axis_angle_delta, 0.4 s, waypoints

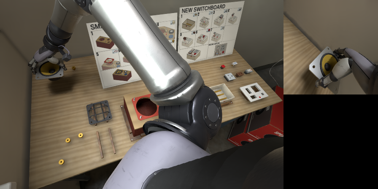R 590 -126 150, 1 2 -100, 64 77 2, 81, tips 13 -11 102, 18 96 99, 4 96 101, -10 96 99. Base. Camera 104 8 630, 23 -47 -85, -82 -56 9

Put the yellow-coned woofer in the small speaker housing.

position: -6.2 0.6 8.4; rotation: -0.03 0.18 0.98 3.4; gripper: 7.9; thumb: -0.2 2.5 0.3; index: 0.0 -1.5 0.5; middle: 0.0 -0.7 0.1; ring: 0.1 -0.6 0.2
base: 0.0 0.0 0.0
